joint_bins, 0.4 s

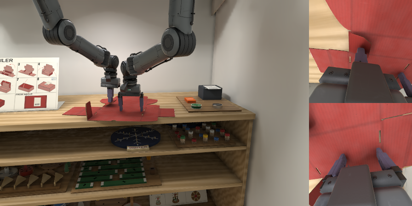R joints 1 2 -36 78 8 -71 34, 384 -57 21, 13 -2 -99, -10 -99 0, 94. L joints 22 -6 -26 51 -2 -75 17, 500 65 39, 1 6 -100, -19 -98 -6, 0. Torso joints 756. Base. Camera -718 -128 324, 97 -4 -24, -4 -100 0

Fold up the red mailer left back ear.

131 128 164 133 108 111 112 153 103 139 126 180 98 110 100 109 128 128 128 128
